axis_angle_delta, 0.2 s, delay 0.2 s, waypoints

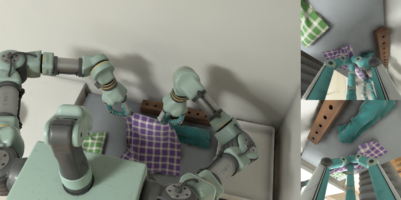R 503 -115 134, -1 21 -98, -96 -27 -5, 0, tips 0 -8 142, 7 0 142, -8 3 143. L 502 54 131, 0 -30 -95, 100 2 0, 0, tips 0 9 144, 2 -5 142, -8 -1 143. Camera -302 -239 1205, 63 15 -76, 24 -97 0

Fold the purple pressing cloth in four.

right position: 1.7 0.0 0.5; rotation: -0.59 -0.80 0.10 0.1; gripper: 1.4; thumb: 0.0 1.5 -0.9; index: -2.2 -0.9 -1.7; middle: 2.4 -1.2 -1.9
left position: 1.7 0.0 0.6; rotation: 0.00 0.34 0.94 8.1; gripper: 1.8; thumb: 0.0 -2.0 -1.3; index: -2.1 1.6 -1.9; middle: 2.6 1.1 -2.0
